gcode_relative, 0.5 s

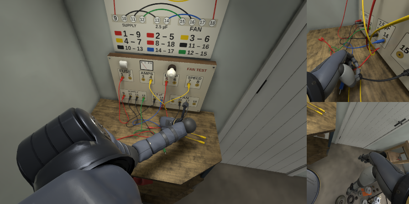R 361 -193 160, -14 -6 -99, 98 10 -14, 96, tips 15 -12 123, 21 106 124, 4 106 125, -13 107 122, -28 104 102. L 496 391 39, 44 35 -82, 64 -77 1, 0, tips 18 -37 107, 19 -53 109, 6 -44 74, -10 -40 67, -21 -39 59. Base. Head 49 46. Camera 103 62 728, 46 53 -72, 76 -65 0

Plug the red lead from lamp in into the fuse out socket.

T2 G91 G1 X21.3 Y-37.4 Z29.1 A-4.5 B-4.4 C0.2 S0.2
T2 M100 (thumb) 0.9 -6.8 -5.0
T2 M100 (index) 0.9 6.4 -4.8
T2 M100 (middle) 0.2 -0.7 -2.4
T2 M100 (ring) 0.1 0.3 -3.1
T2 M100 (little) 0.7 -0.1 -3.4
